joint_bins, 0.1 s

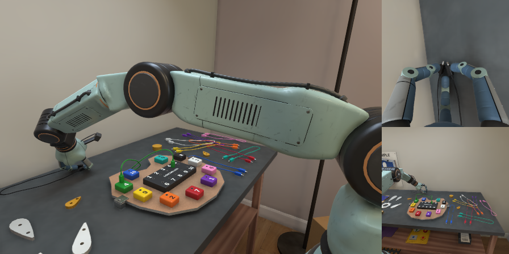R joints -10 64 42 -50 49 -94, 763 -3 787, 45 -49 -75, -51 55 -66, 25, tips 0 -20 146, 18 10 146, -18 10 146. Torso joints 189. Base. Camera 31 391 1143, 53 -80 -27, -83 -56 3

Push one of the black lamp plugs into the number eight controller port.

128 128 128 128 128 128 45 128 128 128 128 128 128 128 128 128 128 128 128 128
